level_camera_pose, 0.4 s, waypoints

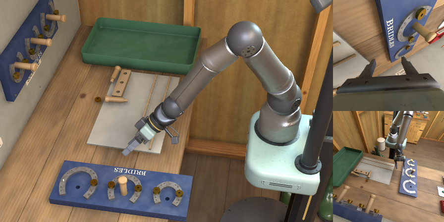R -133 1278 1159, -70 69 -20, -18 -44 -88, 73. Base. Camera 1373, 0 69 72, 100 0 0
R467819540430569480482456412073 B500500500

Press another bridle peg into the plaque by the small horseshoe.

R464819553430570484459443429082
